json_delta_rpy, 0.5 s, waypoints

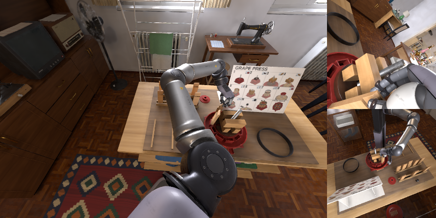R 147 -571 196, -12 9 -99, -96 24 14, 4, tips 13 31 104, 20 48 105, 5 48 105, -8 30 53. Base. Head -46 53. Camera 102 -56 683, 42 -43 -80, -72 -70 0

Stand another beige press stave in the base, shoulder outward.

{"arm": {"position": {"x": -9.2, "y": -2.7, "z": -11.6}, "rotation": {"roll": 0.6, "pitch": -3.5, "yaw": 0.0}, "grip": 0.00, "thumb": {"thumb_x": 1.2, "thumb_y": 12.5, "thumb_z": -4.7}, "index": {"index_x": -1.2, "index_y": -6.2, "index_z": -2.2}, "middle": {"middle_x": 0.4, "middle_y": -5.5, "middle_z": -2.2}, "ring": {"ring_x": 0.0, "ring_y": 0.6, "ring_z": -0.6}}}
